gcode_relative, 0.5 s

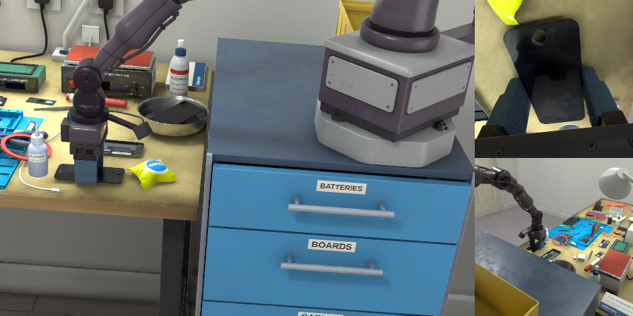R 379 349 17, 0 0 -100, -71 71 0, 57. Camera -682 1095 711, 61 -65 -45, -70 -71 8

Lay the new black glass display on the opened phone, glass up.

G91 G1 X47.7 Y-72.7 Z17.4 A0.1 B-0.1 C-1.3 S55.1
